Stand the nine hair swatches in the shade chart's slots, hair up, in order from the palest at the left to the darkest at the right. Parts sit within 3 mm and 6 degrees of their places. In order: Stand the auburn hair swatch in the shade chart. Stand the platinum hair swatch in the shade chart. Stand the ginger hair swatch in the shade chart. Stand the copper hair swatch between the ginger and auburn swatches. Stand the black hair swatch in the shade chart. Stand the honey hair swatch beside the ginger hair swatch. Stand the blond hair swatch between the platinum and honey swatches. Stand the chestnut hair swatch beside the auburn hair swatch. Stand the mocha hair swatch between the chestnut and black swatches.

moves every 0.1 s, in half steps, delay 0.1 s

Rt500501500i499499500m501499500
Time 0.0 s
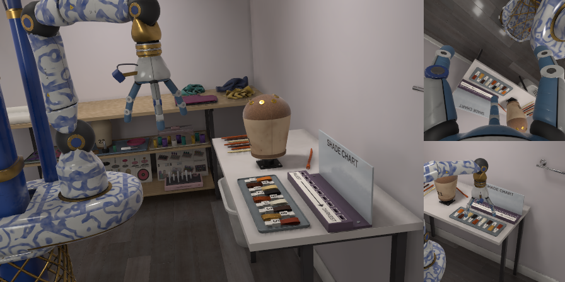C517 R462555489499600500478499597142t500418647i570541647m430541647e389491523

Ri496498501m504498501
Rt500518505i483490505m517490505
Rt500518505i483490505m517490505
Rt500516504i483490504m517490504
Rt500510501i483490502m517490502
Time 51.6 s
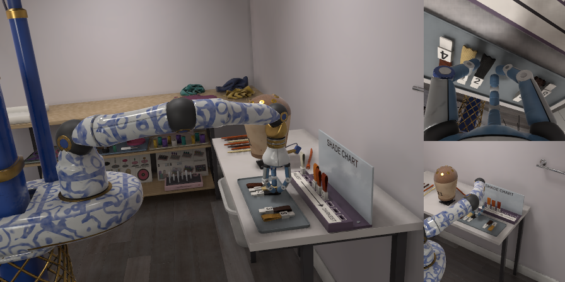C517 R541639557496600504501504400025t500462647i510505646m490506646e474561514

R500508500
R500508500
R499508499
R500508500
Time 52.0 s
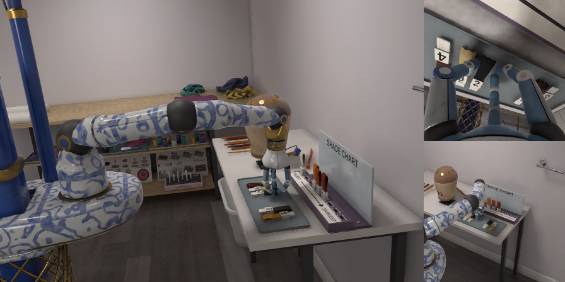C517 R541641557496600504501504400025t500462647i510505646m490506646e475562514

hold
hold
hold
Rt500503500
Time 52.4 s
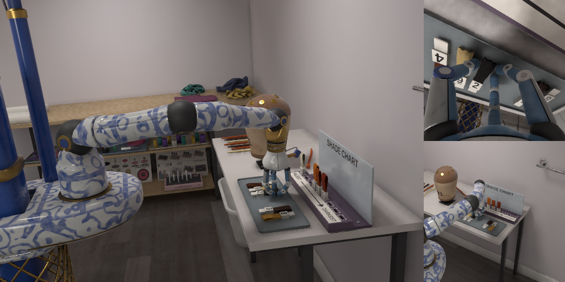C517 R541642557496600504501504400025t500462647i510505646m490506646e475562514

hold
hold
Rt500503500
hold
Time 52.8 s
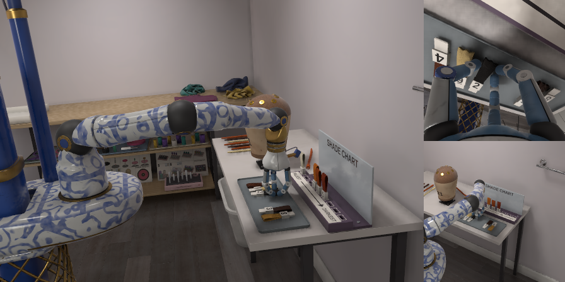C517 R541642557496600504501504400023t500466647i510506646m490506646e475562514

Rt500502501
Ri501500500
Rt500502501i501500501
Rt500503500
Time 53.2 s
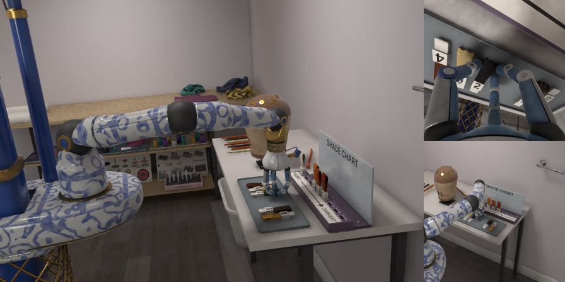C517 R541642557496600504501504400023t500467648i510506647m490506646e475562514

Rt500505499
Rt500506498i500498499
Rt500506499i499497499m500499501
R499498499t500506498m501498500
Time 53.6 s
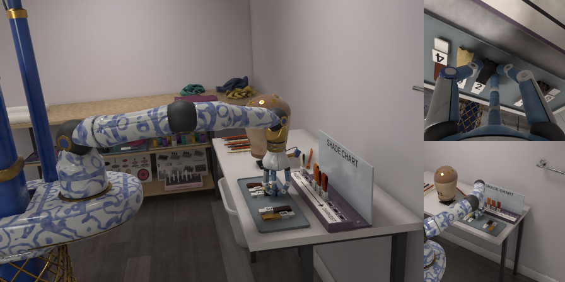C517 R541642557496600504501504400022t500469648i511507647m490507646e475562514

R500482497501500496500t500506498i499496498m501497500
R501464490501500490500t500506498m500496499
R510448467504500470500i498496498
R517442446507498450500
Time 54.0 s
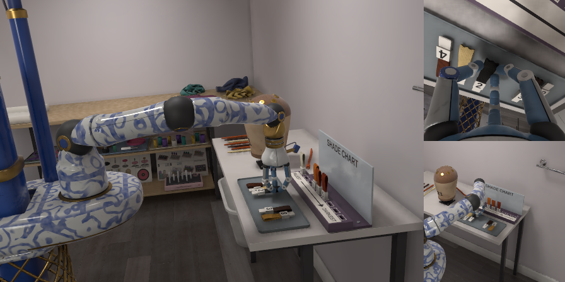C517 R543634552512599506502506400021t500469647i511507647m490506647e471555507

R522444426509498439500
R529452414509498433500
R537460402508496432500e423458410
R543466394508496432500e430488417
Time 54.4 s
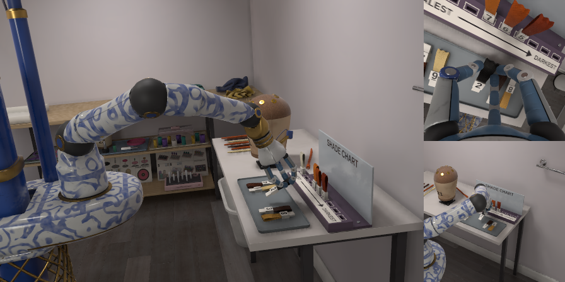C517 R550624535553584511506509401021t500469647i510507647m490506647e455541485

R546476396508496435500e440538410
R546484402507496436500e444606394
R552488408505498435500e443678393
R556492409505500429500
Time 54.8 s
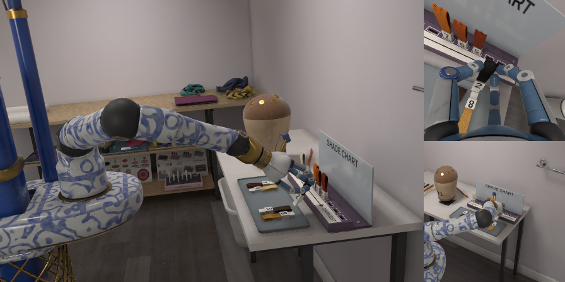C517 R562619515585550516513509401021t500469647i510507647m490506647e442560465

R557498419505502429500
R559504432504504434500
R549512453501504450500e485686550
R535518476500504475500e503606548
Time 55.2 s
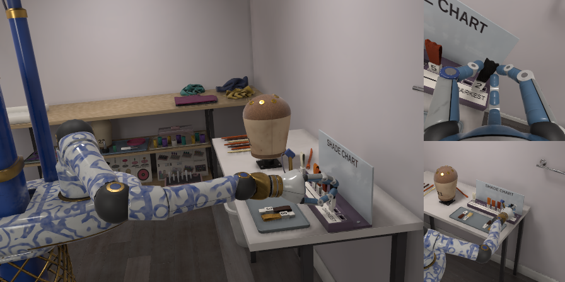C517 R575617501598508516515505401021t500469647i510507647m490506647e436604465

R520512491500502489500e506554531
hold
hold
R500500500
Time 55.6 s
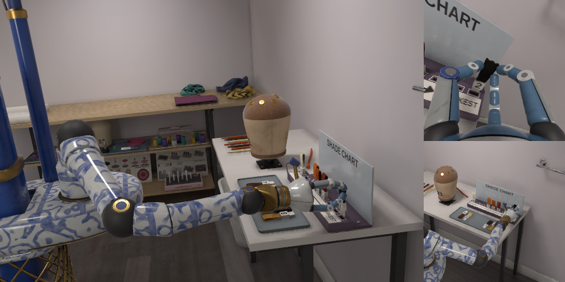C517 R577618499599504515515504401021t500469647i510507647m490506647e437611469

hold
R501502501499504501500
R501506501497506506500
R499510501497506506500e507478493
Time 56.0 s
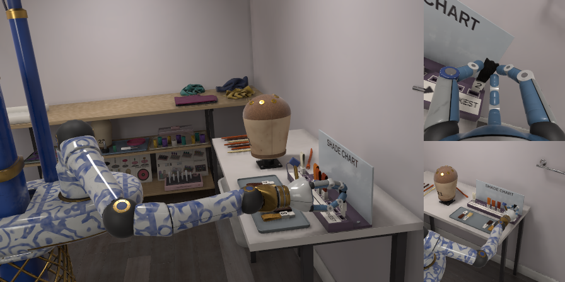C517 R577619500599505513513503401021t500469647i510507647m490506647e437610469

R499512499
R500514500
R500516500
R500518500e500504503
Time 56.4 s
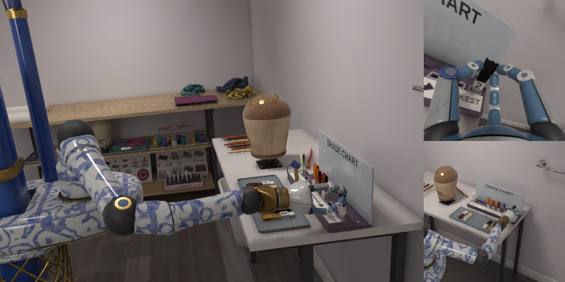C517 R577622500599507511511503401021t500469647i510507647m490506647e437610469

R501518499e503502503
R501512499
hold
hold
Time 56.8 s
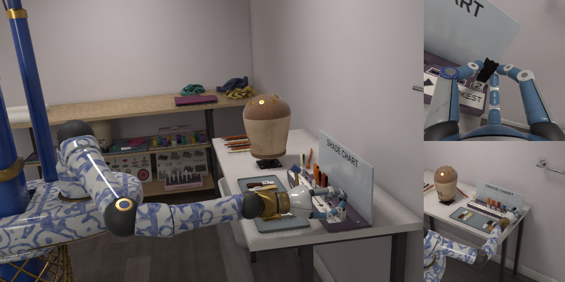C517 R577624499599506511511503401021t500469647i511507647m490506647e437611469

Rt500497500i500499500m500500501
Rt500498499
Rt500498499
Rt500498499m500500499
Rt500497500
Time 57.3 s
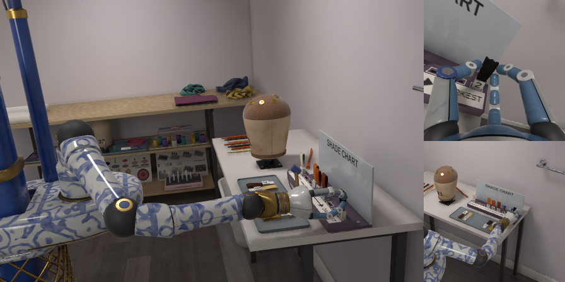C517 R577625499599507511511503401023t500465647i511506647m490506647e437611469

Rt500495500
hold
Rt500498500
hold
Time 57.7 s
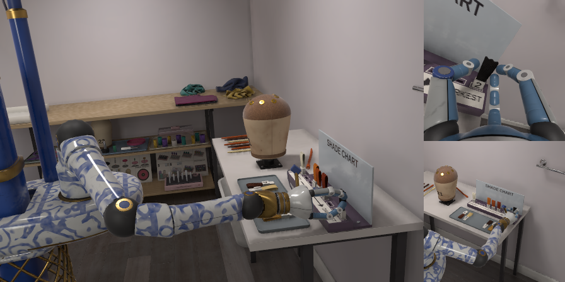C517 R577625499599507511511503401026t500462647i511506647m490506646e438611469

Rt500501500
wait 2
R494500497
R490500496
R479498496500498503500e487476479
R466496497504500507500e481446462
R449498503527506527500
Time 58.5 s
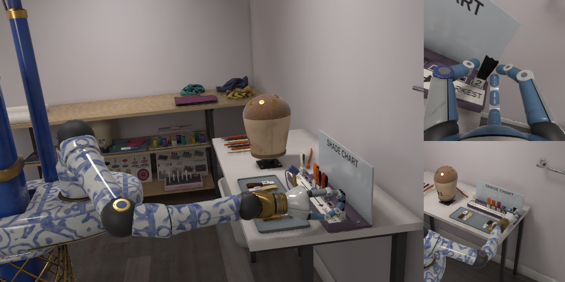C517 R572624499599509511511504401026t500462647i511506647m490506646e435605465

R439502510550512546500
R436506513565520553500
R444508517574530553500
R448508522577538553500
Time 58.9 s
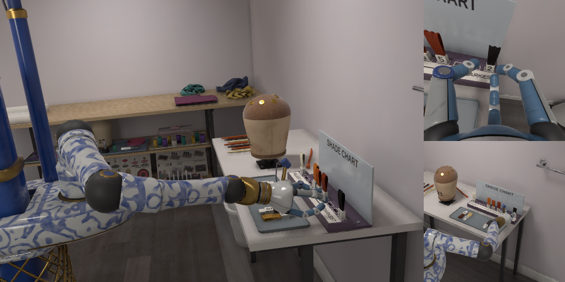C517 R561626501594534509493543410026t500462647i511506647m490506646e433581458

R449506526574544550500
R448504530572550549500
R449504531570556549500e510470507
R451504533563562548500e516486510
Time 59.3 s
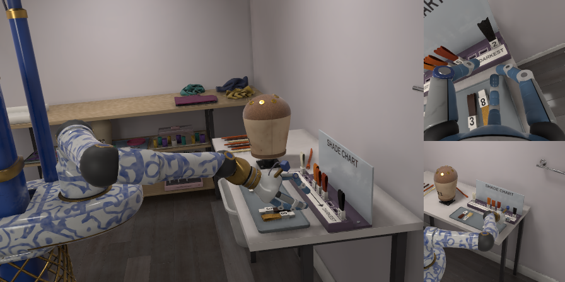C517 R549628506578562506447572455025t500462647i511506647m490506646e434570458

R451506536558566546500e523494514
R456504536554570545500e531496520
R462504533548574542500e541502527
R466506534543580542500
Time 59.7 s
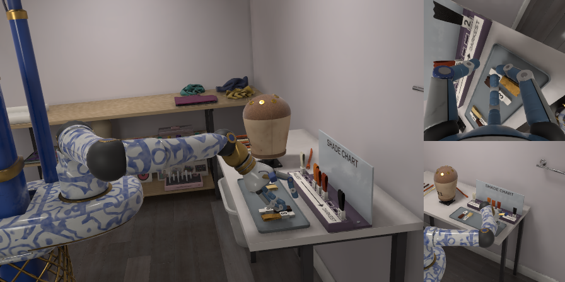C517 R538630513556583503419555520025t500462647i511506647m490506646e440570462

R472506531537584542500
R478506528530584541500
R483506526523586539500e556502549
R489508523517588537500
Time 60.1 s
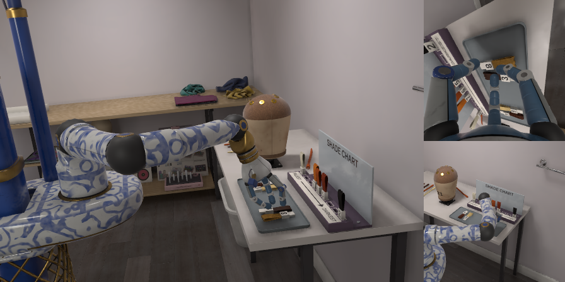C517 R531632518529596499439520577025t500462647i511506647m490506646e451570470

R492512520513584532500
R494516514507564524500
R497518509502538516500
R499510504499516507500
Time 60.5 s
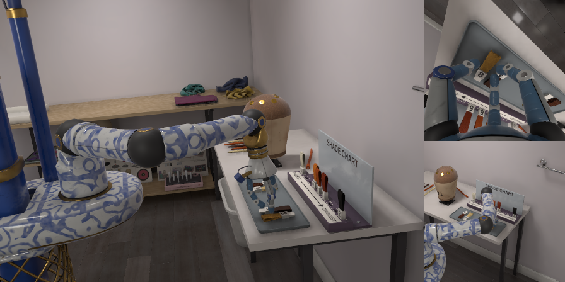C517 R529636522505600496488504599025t500462647i511506647m490506646e458570478

hold
R500500500500500500500
hold
R500502500
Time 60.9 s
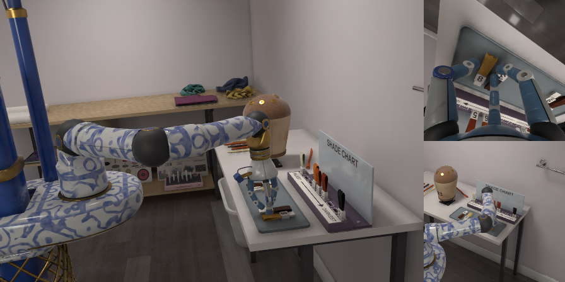C517 R529636522504600496490504599025t500462647i511506647m490506646e459570479

R501512501500498500500
R504522501
R503524500500498500500
R500520500
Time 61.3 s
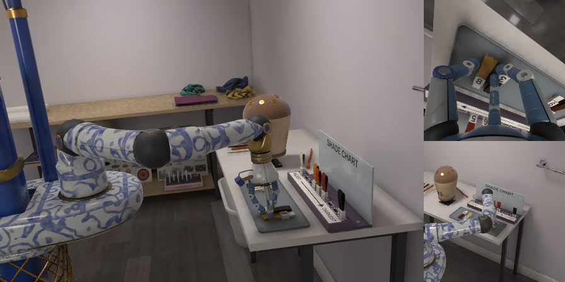C517 R529640522504600496489504599025t500462647i511506647m490506646e459572479

R499514501e497514497
R499508501
R500504500
hold
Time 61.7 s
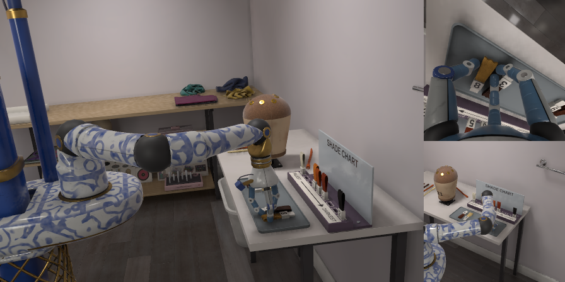C517 R529642522504600496488504599025t500463647i510506646m490506646e459574479

hold
Rt500502501
hold
Rt500503500
Rt500504500
Rt500504500
Rt500504500
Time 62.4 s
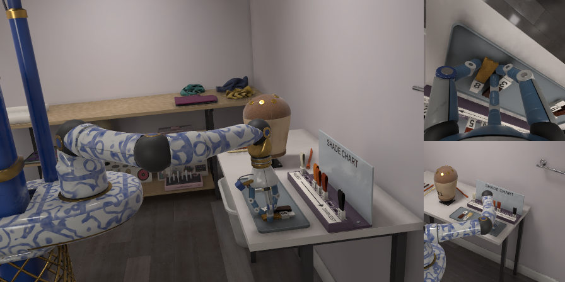C517 R529642522504600496488504599022t500466647i510506646m490506646e459574479

Rt500504500
Rt500504499
Rt500505499
Rt500506498m500499500
Rm500498500
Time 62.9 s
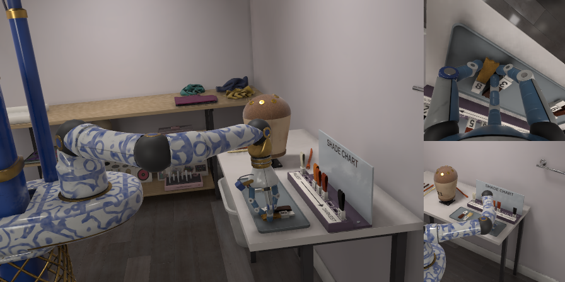C517 R529642522504600496488504599021t500469647i510506646m490507646e459574479

Rm501497500
R500498500501500499500t500505499m500496500
R500484503501500496500
R501468507500494492500
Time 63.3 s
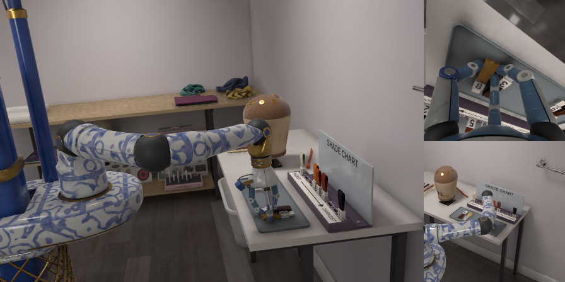C517 R529642522505600497488504599021t500469647i510507647m490506647e459573479

R506456520498468476500
R512454531497440460500e467482465
R513462538488422455500e469494466
R516470538478416456500e476492476
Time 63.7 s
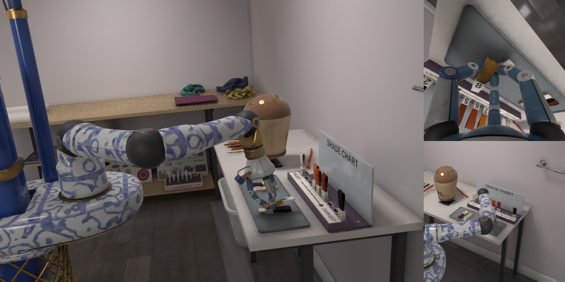C517 R532633527527596499460512591021t500469647i510507647m489506647e453570473

R522478541470416456500e483490483
R526482542464418456500
R529484545457422455500
R533486546450426454500e507484510
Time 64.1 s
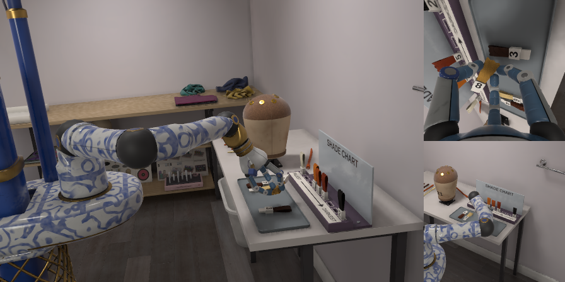C517 R538627538560580504425554537021t500469647i510507647m489506647e451566471

R540484548445430454500e516486518
R544484549440434452500e520488522
R546486548436440451500
R547486546432446450500
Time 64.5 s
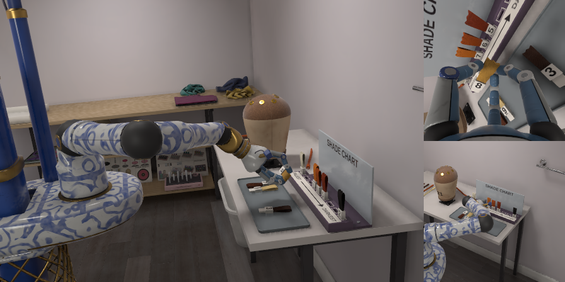C517 R547624547579561508441578479021t500469647i510507647m489506647e456563477

R547486544428454448500
R546488539425460448500
R544488538422466448500e536506552
R545488534419472448500
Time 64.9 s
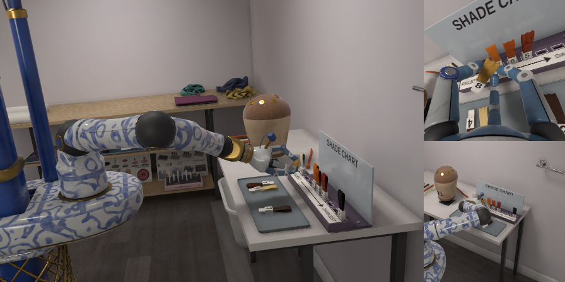C517 R559620558595530512492558419021t500469647i510508647m489506647e464562488

R545488531419480448500
R545488528426486452500
R540490520449492466500
R530494510476498482500
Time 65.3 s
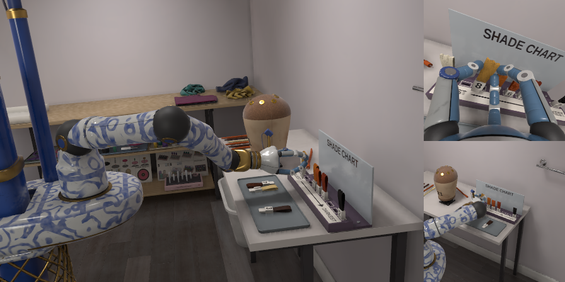C517 R568617564599506515514508401021t500469647i510508647m489506647e471563501

R517498503
R506500500499502499500
R500500500
R500500500500500500500
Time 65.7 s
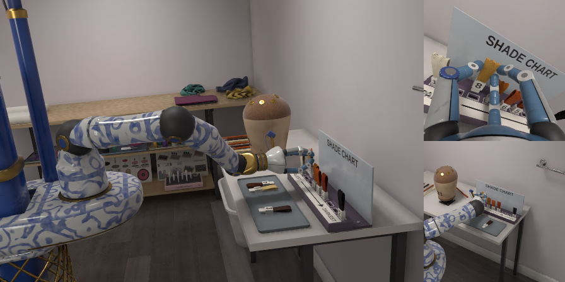C517 R571617564599503514514504401021t500469647i510508647m489506647e472564503

hold
R499510499497504503500
R497520497494506506500
R497518497
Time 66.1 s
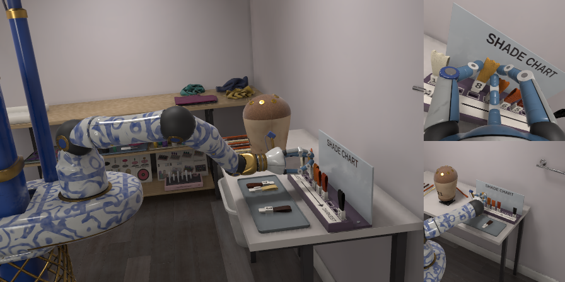C517 R570620564599506512512502401021t500469647i510508647m489506647e472564504

R499512499499502501500
R500510500500502500500
R500510500
R500512500
